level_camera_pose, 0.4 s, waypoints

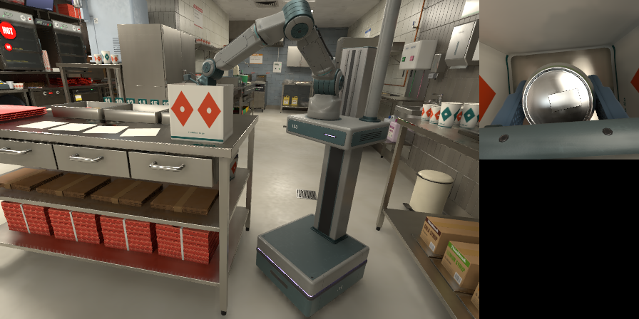R -205 191 1054, -44 89 10, 21 0 98, 65. Camera 1171, 1 34 94, 100 -2 0
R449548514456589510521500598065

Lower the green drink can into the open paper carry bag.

R449548514456589510521500598088
